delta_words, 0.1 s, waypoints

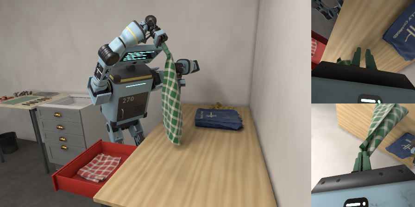R 68 44 1151, 44 82 -37, -17 48 86, 2. L 144 364 1381, 0 100 -1, 100 0 4, 15. Base. Camera 1448, -1 29 96, 100 5 0

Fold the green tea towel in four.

R right 20 down 30 near 20 ccw 1 tipright 1 close 2 L right 1 tipaway 0 B500500500
